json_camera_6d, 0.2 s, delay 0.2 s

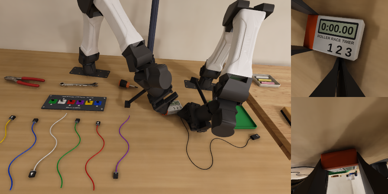R 67 44 639, 61 47 64, -23 -66 71, 54. L 139 66 626, -55 44 71, 83 23 50, 5. Camera 1253, 8 -74 -67
{"right": {"position": [0.067, 0.044, 0.639], "rotation": [-0.759, 0.581, 0.293, -0.232, -0.663, 0.711], "gripper": 0.054}, "left": {"position": [0.139, 0.066, 0.626], "rotation": [-0.057, -0.868, 0.493, 0.832, 0.231, 0.504], "gripper": 0.005}}

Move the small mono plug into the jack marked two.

{"right": {"position": [0.067, 0.044, 0.639], "rotation": [-0.759, 0.580, 0.294, -0.232, -0.664, 0.711], "gripper": 0.044}, "left": {"position": [0.139, 0.066, 0.625], "rotation": [-0.056, -0.866, 0.496, 0.831, 0.235, 0.504], "gripper": 0.020}}
